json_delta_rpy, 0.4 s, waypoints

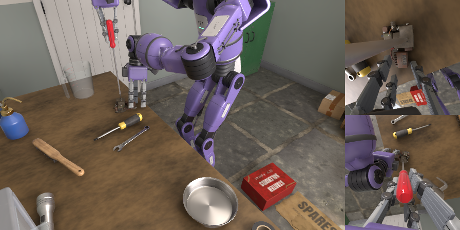R 520 -3 319, 0 0 -100, 91 -41 0, 18. L 471 51 27, 19 15 -97, -31 -93 -20, 41. Camera 844 865 612, -46 -65 -60, -82 57 0

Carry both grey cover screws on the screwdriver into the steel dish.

{"right": {"position": {"x": 0.0, "y": -0.2, "z": 0.0}, "rotation": {"roll": -0.2, "pitch": 0.0, "yaw": -0.1}, "grip": 0.00}, "left": {"position": {"x": -3.4, "y": 4.2, "z": 20.3}, "rotation": {"roll": 0.3, "pitch": 0.2, "yaw": 0.0}, "grip": 0.28}}
